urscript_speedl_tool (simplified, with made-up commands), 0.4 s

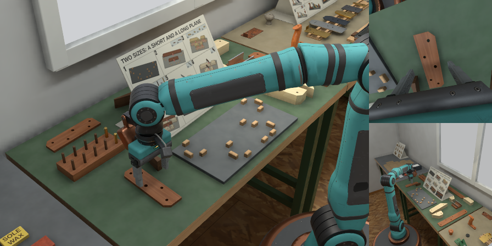R -93 818 877, 1 100 0, -70 1 -72, 84. Base. Camera 1730, 0 60 80, 100 1 0

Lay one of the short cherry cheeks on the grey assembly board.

speedl(in_tool([-0.001, 0.000, 0.011, 0.00, 0.00, 0.00]), a=5)
rq_move(60)
set_base([0.000, 0.000, 0.000])
